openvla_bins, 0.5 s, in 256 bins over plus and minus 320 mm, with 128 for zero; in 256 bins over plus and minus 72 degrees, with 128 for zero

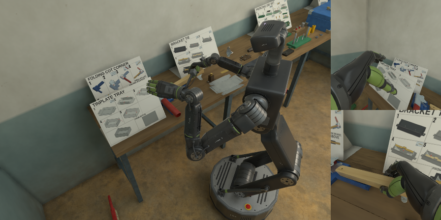R 202 -271 1802, -40 81 44, -56 -59 58, 29, tips 15 24 124, 20 68 125, 4 68 125, -13 67 121, -28 66 109. L -23 -122 1157, -25 -14 96, 94 20 28, 96, tips 15 12 123, 21 -106 124, 4 -106 125, -13 -107 122, -28 -104 102. Base. Camera 1172, -9 -71 -70

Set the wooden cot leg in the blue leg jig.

125 135 133 125 122 132 38 128 128 128 128 128 128 128 128 128 128 128 128 128 128 128 128 128 128 128 128 128 255 128 128 128 128 128 128 128 128 128 128 128 128 128 128 128 128 128 128
